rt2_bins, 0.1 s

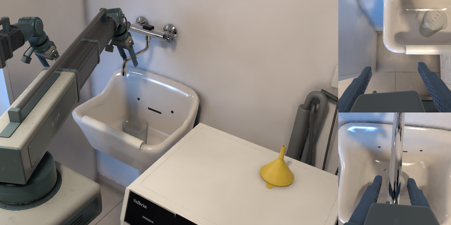R 863 192 1026, 42 0 -91, -1 -100 0, 43. L 606 351 1026, 42 4 -91, 9 -100 0, 80. Camera -307 -746 1718, 72 45 -53, 55 -83 4

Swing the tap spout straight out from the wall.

0 128 128 128 128 128 128 96 128 128 128 128 128 128 0
